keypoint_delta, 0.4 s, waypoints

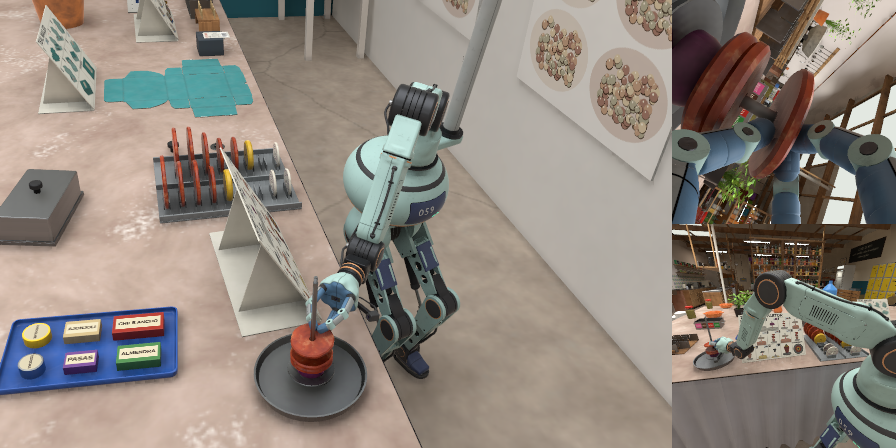R 21 940 988, -41 13 -90, -5 -99 -12, 6, tips 0 -15 146, 7 6 144, -6 6 145. Base. Camera 1060, 3 56 82, 100 -6 0

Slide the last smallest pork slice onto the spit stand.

R499486496503527509502537504t500499500i501500500m499500500
